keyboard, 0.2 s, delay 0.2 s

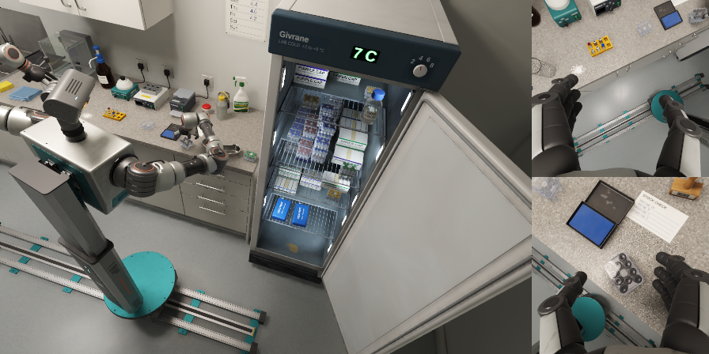R -371 1155 1350, -26 85 46, 91 7 40, 100, tips 0 -60 145, 23 58 146, 0 58 146, -23 57 147. L -990 887 1338, 36 87 34, 68 0 -73, 118, tips 0 68 145, 23 -67 147, 0 -67 146, -23 -67 146. Base. Camera 1242, 7 74 67, 100 -9 0

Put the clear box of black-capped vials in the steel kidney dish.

R> r1 s1 k2 e8
